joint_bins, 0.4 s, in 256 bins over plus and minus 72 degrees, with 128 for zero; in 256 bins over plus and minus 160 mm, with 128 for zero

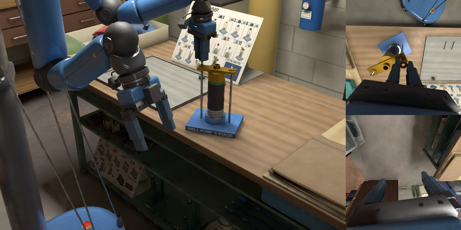R joints 54 -7 133 2 -105 -5, 293 -496 287, 24 -27 -93, 75 66 0, 94. L joints -24 28 83 0 -111 45, 549 1 261, 1 0 -100, -34 94 0, 20. Torso joints 840. Base. Camera 155 -1302 794, 19 85 -49, 97 -23 -2

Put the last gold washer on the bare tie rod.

128 128 127 128 128 128 255 127 129 125 127 128 129 39 128 128 128 128
